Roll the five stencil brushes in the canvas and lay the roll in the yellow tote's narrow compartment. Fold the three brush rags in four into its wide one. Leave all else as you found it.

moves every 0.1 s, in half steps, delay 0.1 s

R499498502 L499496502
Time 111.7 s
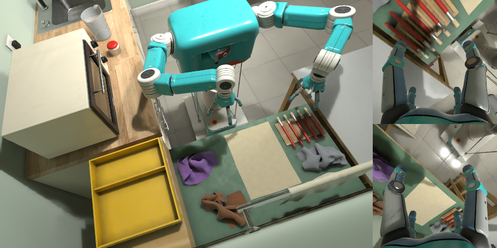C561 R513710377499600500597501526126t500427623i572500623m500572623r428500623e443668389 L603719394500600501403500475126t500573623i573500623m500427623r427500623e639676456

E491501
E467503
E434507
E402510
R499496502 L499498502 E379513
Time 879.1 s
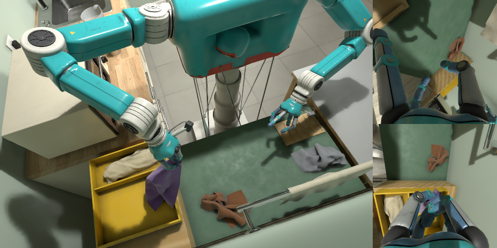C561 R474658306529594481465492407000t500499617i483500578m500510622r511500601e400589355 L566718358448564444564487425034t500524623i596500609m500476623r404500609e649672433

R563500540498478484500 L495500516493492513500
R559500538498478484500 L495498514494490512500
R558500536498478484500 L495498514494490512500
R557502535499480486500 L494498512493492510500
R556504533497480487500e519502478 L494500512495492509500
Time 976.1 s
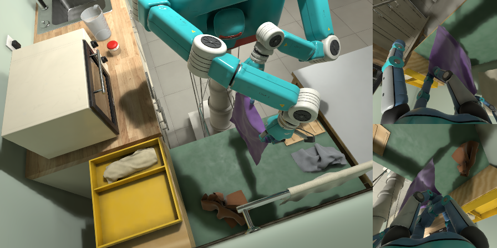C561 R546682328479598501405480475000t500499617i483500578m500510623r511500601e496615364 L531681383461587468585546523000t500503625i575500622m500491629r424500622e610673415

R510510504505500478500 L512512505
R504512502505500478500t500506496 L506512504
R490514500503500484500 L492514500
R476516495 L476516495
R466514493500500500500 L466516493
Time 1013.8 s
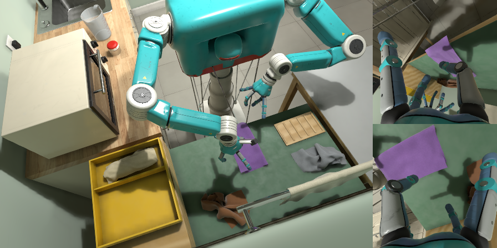C561 R516720332510599494425504434072t500453623i596500609m500538623r404500609e445640348 L545722391448580470577559524028t500521623i591500613m500479623r404500609e644683427

R498498536484474507500t500510500m500496500e504486500 L543498518502506508500
R498496536484474507500t500503500e508484498 L541498518502504508500
R498498540482474507500t500506499i499500501m500487497r501500501 L539498518502504506500
R498500544480474507500t500503500i501500500m500499500r500500499 L541498518502504504500
R500502544480472507500t500505500 L541500518502504506500
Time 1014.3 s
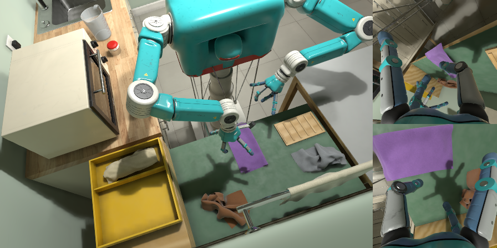C561 R516720342507598479444487418053t500463623i596500609m500529623r404500609e447636348 L557722396441577474574564522028t500521623i591500613m500479623r404500609e655673439

R502506546480470509500m500501500 L541502518502504506500
R504508550480470509500m500503500r499500499 L539504516502504504500
R504508552480470507500t500501500 L537504516502506504500
R504510552480470509500t500501500r498500498e544502500 L535504516502506506500
R504510550480470509500e552506506 L533502513502504506500
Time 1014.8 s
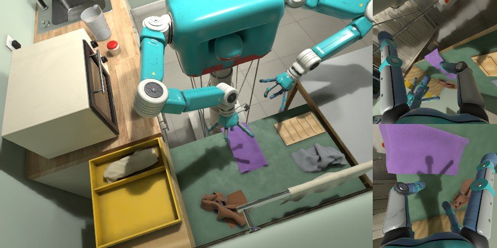C561 R517722355508592462471466410052t500467623i595500610m500532623r407500611e457637348 L567723401436574478572567519028t500521623i591500613m500479623r404500609e661661449

R506512550480472509500r497500497e556512506 L528502511502504506500
R506514550480472507500r498500498 L522504509502504504500
R506516548480472507500 L518502505500502504500e504480506
R506516548482474507500r498500498 L514500505
R508522550484476507500r498500498 L510502504
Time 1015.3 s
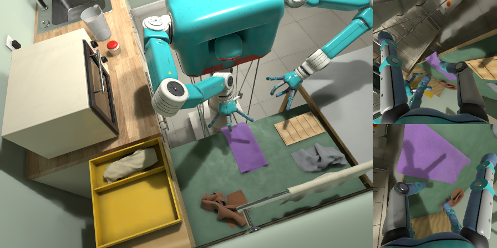C561 R519726368514584448499448415052t500467623i595500610m500533623r408500612e472642351 L574724403432571481569570518028t500521623i591500613m500479623r404500609e663655452

R508528550486478505500r498500498 L508502504
R508532548488480505500r498500498e559544529 L508502502
R508534544488482505500e559538531 L506502502
R508532536488482505500 L504500502
R507530528488482505500r496500497 L502500502500502500500
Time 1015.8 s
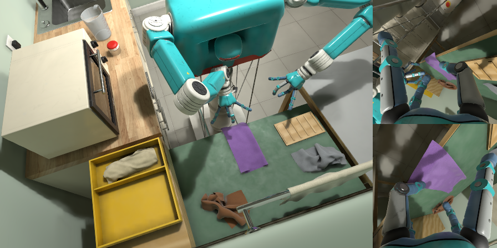C561 R522735380521578441518437424052t500467623i595500610m500533623r410500614e488653358 L576726403432571481569570518028t500521623i591500613m500479623r404500609e663654454

R503528516490486504500
R502524508494492502500e506532510
R502522504r497500497e492534504
R500520500r497500497e488530501
R500518500r497500497e490524502
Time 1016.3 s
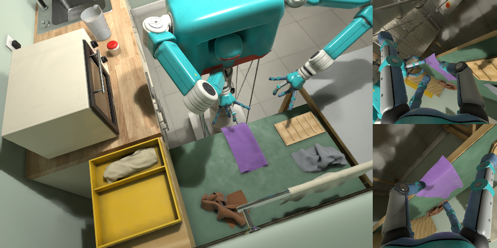C561 R523742383524574438526433430052t500467623i595500610m500533623r407500611e489661361 L576726403432571481569570518028t500521623i591500613m500479623r404500609e663654453

R500518502r498500498
R500518500
R500518502e490522502 L500498502
R500512502r496500496e490520502
Re494510500
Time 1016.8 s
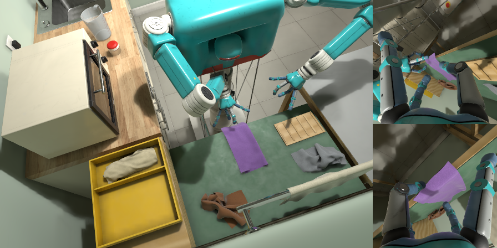C561 R523748384524575438526433430052t500467623i595500610m500533623r408500613e487667362 L576726403432571481569570518028t500521623i591500613m500479623r404500609e663654453

R500498500
hold
hold
R502508500
R504520496e488524503
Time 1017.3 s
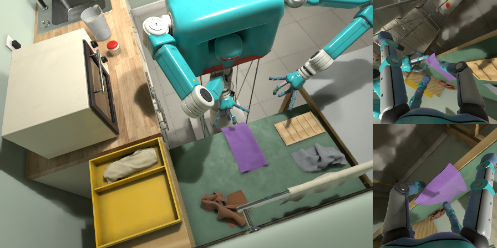C561 R523750383524575438526433430052t500467623i595500610m500533623r408500612e487668362 L576726403432571481569570518028t500521623i591500613m500479623r404500609e663654454

R504520492e482528503
R505516488e482520499
R509510484
R511502478
R511498476
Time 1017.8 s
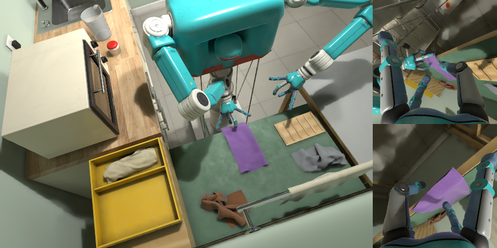C561 R525753379524575438526433430052t500467623i595500610m500533623r408500612e483671361 L576726403432571481569570518028t500521623i591500613m500479623r404500609e663654454

R509498478
R507498486
hold
hold
hold
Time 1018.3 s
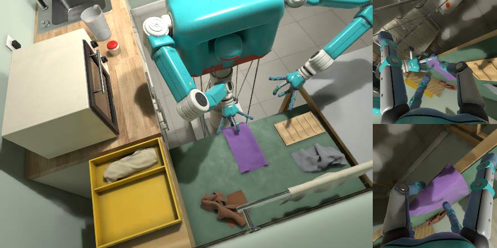C561 R526753376524575438526433430052t500467623i595500610m500533623r408500612e483670360 L576726403432571481569570518028t500521623i591500613m500479623r404500609e663654454

hold
R498496504t500503500m500497500
R498496506t500505500m500496500
R498496506m500496500
R498496506t500505500m500496500
R498496506t500505500m500496500
R498494504t500505500m500496500
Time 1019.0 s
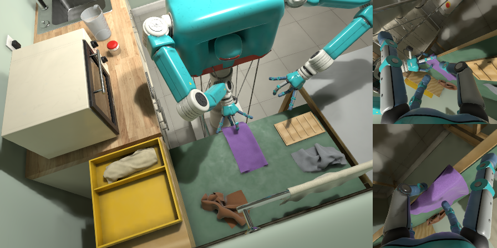C561 R526753377524575438526433430042t500473623i595500610m500528623r408500612e483670361 L576726403432571481569570518028t500521623i591500613m500479623r404500609e663654454

R498494504t500505500m500496500
R498494504t500505500m500496500
R500496506t500505500m500496500
R500496506t500505500m500496500
R498496506t500505500m500496500
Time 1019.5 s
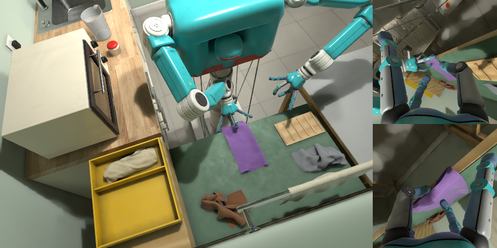C561 R526752378524575438526433430029t500481623i595500610m500523623r408500612e483671361 L576726403432571481569570518028t500521623i591500613m500479623r404500609e663654454

R498494506t500505500m500496500
R498494506t500505500m500496500
Rt500505500m500496500
R498496504t500505500m500496500
R498496506t500505500m500495500
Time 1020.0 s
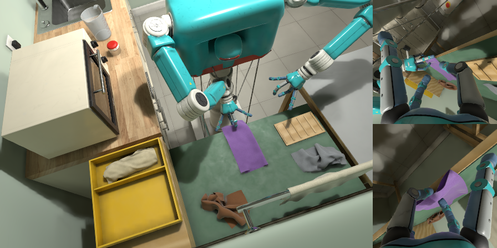C561 R525752379524575438526433430015t500489623i595500610m500517623r408500612e483671361 L576726403432571481569570518028t500521623i591500613m500479623r404500609e663654454

R498494506t500505500m500495500e508496502
R498494506t500505500m500495500
Rt500505500m500495500
Rt500506500m500494500
Rt500506500m500494500
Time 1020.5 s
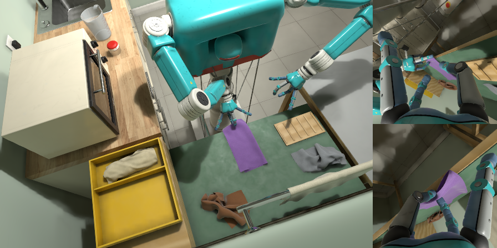C561 R525751380524575438526433430005t500494624i595500610m500512624r408500612e484670361 L576726403432571481569570518028t500521623i591500613m500479623r404500609e663654454

Rt500506499m500493499
Rm500492498
Rm500493498
Rt500512493i500500499m500484491r497500498
Rt500519488i497500502m500475484r499500500
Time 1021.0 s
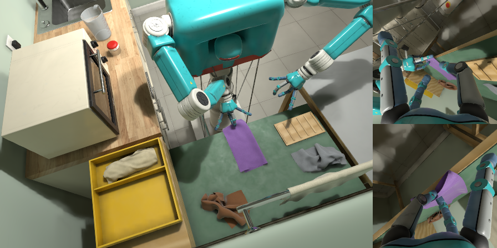C561 R525751380524575438526433430001t500496625i594500610m500511625r407500611e484670361 L576726403432571481569570518028t500521623i591500613m500479623r404500609e663654454

Rt500523484i495500504m500469477r503500502
Rt500523484i495500504r506500505
Ri496500503r506500505
Ri497500502m500470478
Rr502500502
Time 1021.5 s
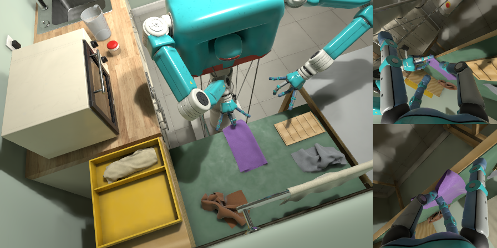C561 R525751380524575438526433430000t500497625i586500617m500510625r413500616e484670361 L576726403432571481569570518028t500521623i591500613m500479623r404500609e663654454

hold
Rr502500501
Ri502500499
hold
hold
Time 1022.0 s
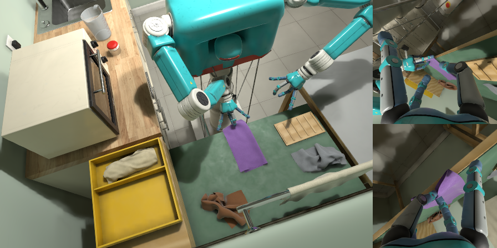C561 R525751380524575438526433430000t500497625i584500618m500511625r419500620e484670361 L576726403432571481569570518028t500521623i591500613m500479623r404500609e663654454

hold
hold
hold
hold
hold
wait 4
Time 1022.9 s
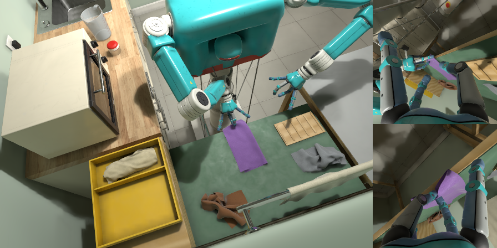C561 R525751380524575438526433430000t500497625i585500618m500511625r420500620e484670361 L576726403432571481569570518028t500521623i591500613m500479623r404500609e663654454

hold
hold
hold
hold
hold
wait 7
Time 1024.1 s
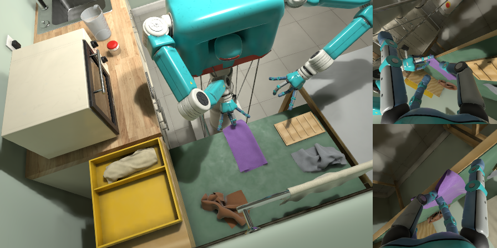C561 R525751380524575438526433430000t500497625i585500618m500511625r420500620e484670361 L576726403432571481569570518028t500521623i591500613m500479623r404500609e663654454

hold
hold
hold
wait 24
R500492500
R500484500
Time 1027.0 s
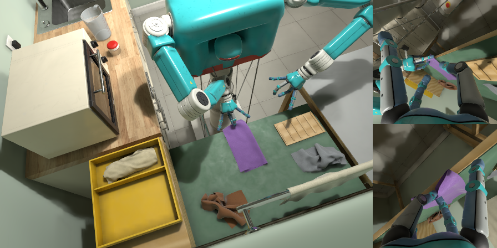C561 R525751380524575438526433430000t500497625i585500618m500511625r419500620e484670361 L576726403432571481569570518028t500521623i591500613m500479623r404500609e663654454

R500480498
R502478498
R502476496
R500472494
R502468492
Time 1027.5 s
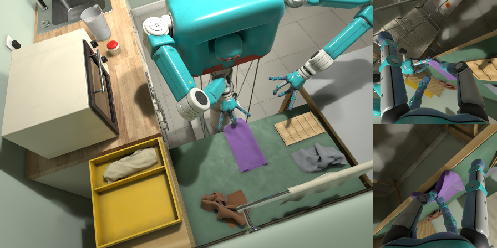C561 R525745379524575438526433430000t500497625i585500618m500511625r419500620e483666359 L576726403432571481569570518028t500521623i591500613m500479623r404500609e663654454

R502464490504500502500e497464488
R505458484508500504500
R505454478510500504500
R505452474512500505500
R505448470512500505500
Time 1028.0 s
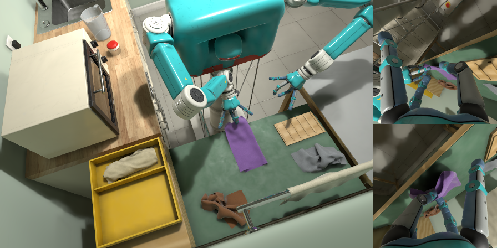C561 R526735375522579443528439426000t500497625i585500618m500510625r419500620e478654354 L576726403432571481569570518028t500521623i591500613m500479623r404500609e663654453

R507450468512500505500e471442483
R507454468512500503500e473442487
R507456466510500502500
R505458466508500502500
R505462468506500502500
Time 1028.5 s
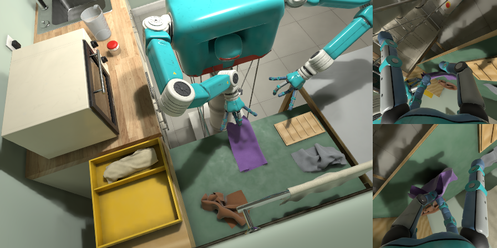C561 R528723366519585451530448420000t500497625i585500618m500510625r419500620e470639350 L576726403432571481569570518028t500521623i591500613m500479623r404500609e663654454

R505466468506500502500
R505468468506500502500
R505470470506500502500
R503482484
R500492496
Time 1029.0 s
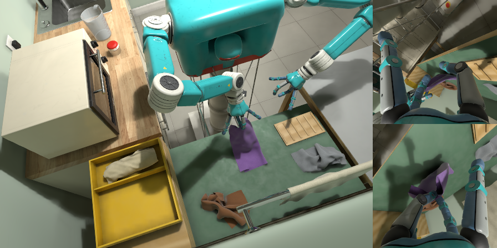C561 R529715357517588456531453417000t500497625i585500618m500510625r419500620e465632350 L576726403432571481569570518028t500521623i591500613m500479623r404500609e663654454

hold
hold
hold
hold
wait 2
R501486488
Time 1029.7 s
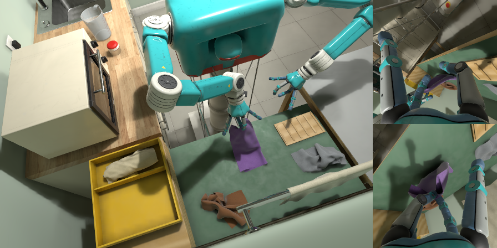C561 R529714357517588456531453417000t500497625i585500618m500510625r419500620e465632350 L576726403432571481569570518028t500521623i591500613m500479623r404500609e663654453

R499474474e488476501
R497466466
R496464464
R492460462
R490456458
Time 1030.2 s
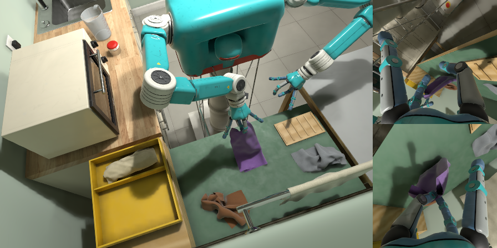C561 R528706348517588457531453417000t500497625i585500618m500510625r419500620e459625350 L576726403432571481569570518028t500521623i591500613m500479623r404500609e663654453

R486454455
R482454457502500500500
R476456459504500502500
R472458459506500502500
R472464465506500502500e462478508
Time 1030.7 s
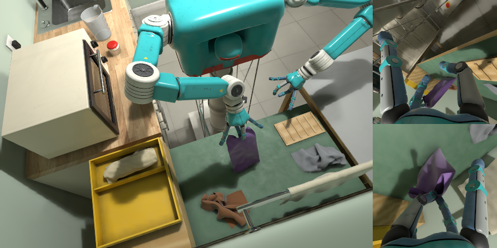C561 R523696337516590458532456416000t500497625i585500618m500510625r419500620e448618352 L576726403432571481569570518028t500521623i591500613m500479623r404500609e663654453

R471468469504500502500e468476511
R473470473502500502500
R475474479502500502500
R485484487502500500500
hold
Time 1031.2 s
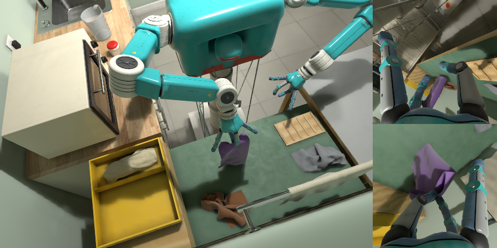C561 R516688329515591462533459415000t500497625i585500618m500510625r418500620e440614354 L576726403432571481569570518028t500521623i591500613m500479623r404500609e663654454

hold
hold
hold
hold
R500496502 L500496502
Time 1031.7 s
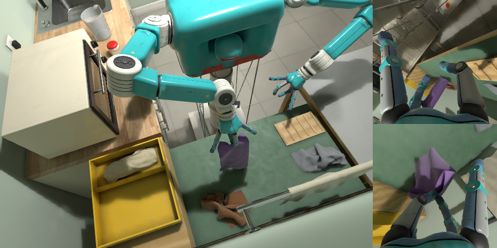C561 R516688329515591462532459415000t500497625i585500618m500510625r418500620e440614354 L576726403432571481569570518028t500521623i591500613m500479623r404500609e663654454

R500488502e494506496 L500490502e500496504
R498478502e490508494 L500478500e500490508
R498468500e490500494 L498468500e500482508
R500458502e492492494 L498460502e500472508
R500450502e492484496 L500450502e500464510
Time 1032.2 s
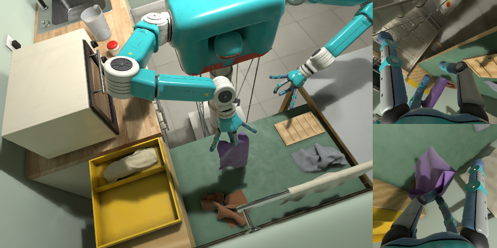C561 R516682329515591462532459415000t500497625i585500618m500510625r418500619e438614352 L576719403432571481569570518028t500521623i591500613m500479623r404500609e663649455

R500446502e494480498 L500446502e500460510
R500452502e496478498 L500452502e500462506
R500458502e498478498 L500458502e500466504
R500462500e498480498 L500462500e500470504
R500464502e498480498 L500464502e500470504
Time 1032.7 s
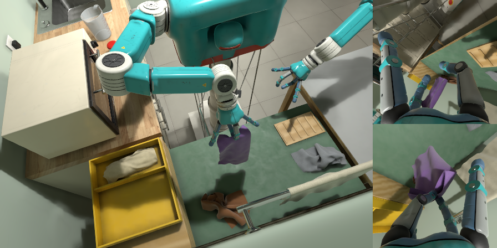C561 R516670329515591462532459415000t500497625i585500618m500510625r418500619e437608352 L576708403432571481569570518028t500521623i591500613m500479623r404500609e663639457

R500462502e498478498 L500464502e500470504
R500462502e498476498 L500462502e498470504
R500456500e498474498 L500456500e500466504
R498460500e498476498 L500460500e500468502
R498464502e498478498 L500464502e500470502
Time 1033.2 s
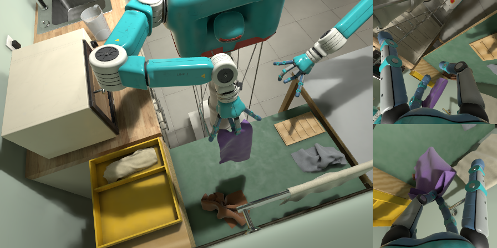C561 R516660329515591462532459415000t500497625i585500618m500510625r418500619e436601351 L576697403432571481569570518028t500521623i591500613m500479623r404500609e663630458

R500464502e500478498 L498464502e500472504
R500462502e500478498 L500462502e498470504
R500456502e500476498 L500458502e500464504
R500454502e500474498 L498456502e500464502
R500462502e500478498 L498460502e500468502
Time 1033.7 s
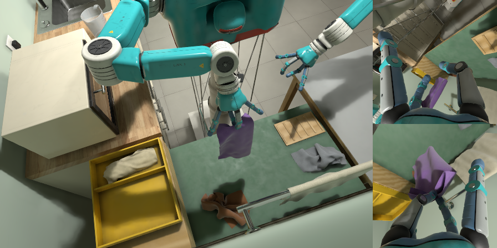C561 R516649329515591462533459415000t500497625i585500618m500510625r417500619e436594351 L576687403432571481569570518028t500521623i591500613m500479623r404500609e662621459

R500464502e500482498 L500464502e498472504
R500460502e500480498 L500462502e498470506
R498462502e500480498 L500462500e498470504
R500470502e500488498 L500470502e498476504
R500480502e500502498 L500480502e498488504
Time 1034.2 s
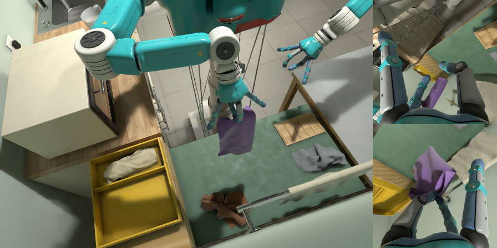C561 R516640329515591462532459415000t500497625i585500618m500510625r417500619e436589351 L576677403432571481569570518028t500521623i591500613m500479623r404500609e662613460

Re500512500 Le498498504
hold
hold
hold
hold
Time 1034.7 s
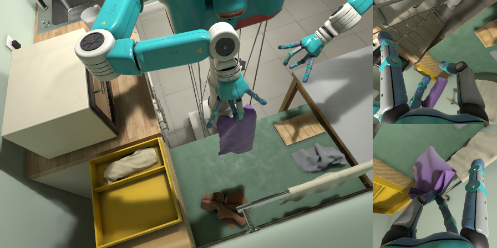C561 R516638329515591462533459415000t500497625i585500618m500510625r417500619e436591351 L576676403432571481569570518028t500521623i591500613m500479623r404500609e662613461

E498499
E481494
E452486
E424477
E410473
E419475
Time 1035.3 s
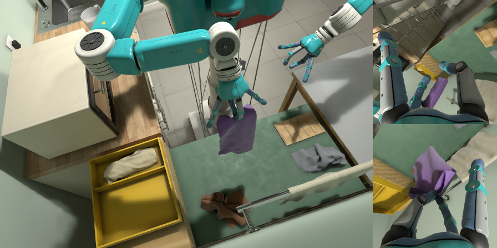C561 R516638329515591462532459415000t500497625i585500618m500510625r417500619e436591351 L576676403432571481569570518028t500521623i591500613m500479623r404500609e662613461

E447484
hold
hold
hold
hold
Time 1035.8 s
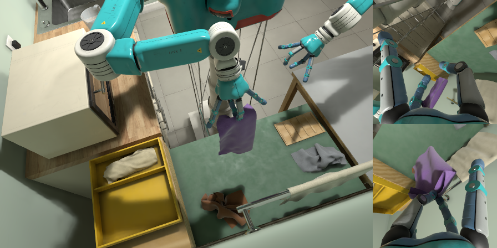C561 R516638329515591462532459415000t500497625i585500618m500510625r417500619e436591351 L576676403432571481569570518028t500521623i591500613m500479623r404500609e662613461

hold
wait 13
B504500500
B517500500
B532500500
L502500490503500501500 B541500501
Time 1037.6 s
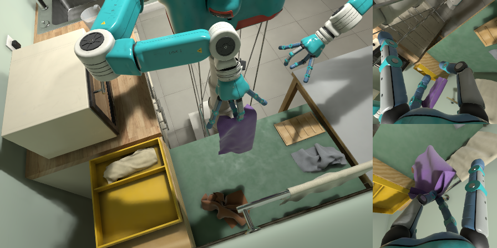C561 R517638326515591461532459415000t500497625i585500618m500510625r417500619e438591343 L577675400432571481569570517028t500521623i591500613m500479623r404500609e664613453

L502500490 B545500501
B541500501
B529500501
B514500501
hold
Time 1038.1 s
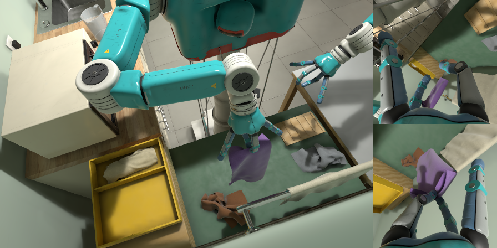C561 R523639304515592463533460414000t500497625i585500618m500510625r417500619e442591326 L583676379432571482568571518028t500521623i591500613m500479623r404500609e668613437

hold
hold
hold
hold
hold
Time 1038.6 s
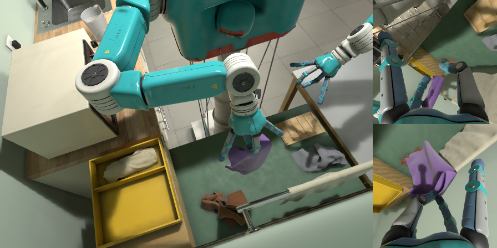C561 R523639304515591462533459415000t500497625i585500618m500510625r417500619e442591326 L583676378432571482568571518028t500521623i591500613m500479623r404500609e668613436

R498496505
hold
hold
hold
hold
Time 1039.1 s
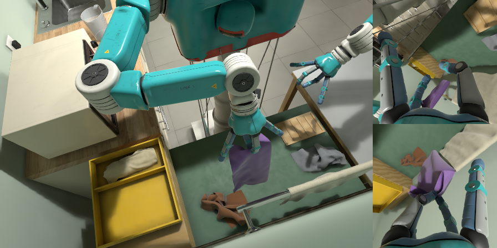C561 R522638304515591462533459415000t500497625i585500618m500510625r417500619e442591326 L583676379432571482569571518028t500521623i591500613m500479623r404500609e668613436

hold
hold
R474498496
R451498493
R438496492497502499500
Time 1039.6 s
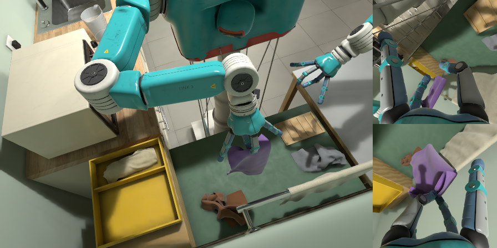C561 R519639304515591462533459415000t500497625i585500618m500510625r417500619e437591327 L583676379432571482568571518028t500521623i591500613m500479623r404500609e668613437

R435496491
R435496491
R431498491
R421498489500502500500
R415498489
